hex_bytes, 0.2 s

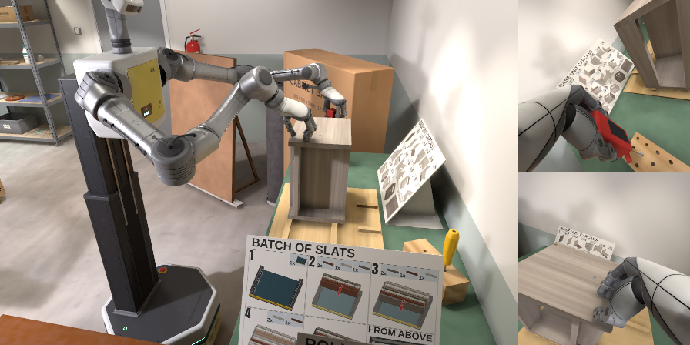R 120 432 1131, 11 93 34, 97 -3 -24, 24, tips 15 31 134, 24 70 136, 7 71 135, -12 71 132. L 322 550 1572, 7 100 -2, -68 6 73, 36, tips 12 -10 136, 25 -61 136, 4 -63 138, -12 -53 132. Base. Camera 1509, -1 45 89, 100 3 0

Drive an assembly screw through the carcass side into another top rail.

800800800800800800C568008008008008008008008008008008008008018017E3800800800CD3800800800800800800800800800800800800800800800
